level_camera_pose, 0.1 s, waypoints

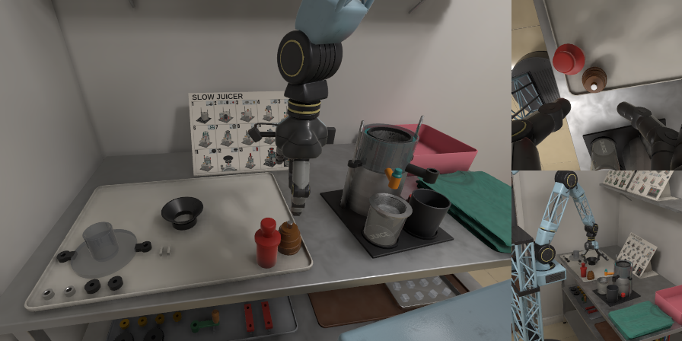R 92 330 469, 0 100 0, 4 0 100, 66, tips 0 -49 176, 30 125 157, 0 40 178, -30 125 157. Camera 500, 1 51 86, 100 -1 0
R523583367500600500504500600066t500500500i500500500m500500500r500500500

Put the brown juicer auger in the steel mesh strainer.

R522589366500600500505500600058t500508500
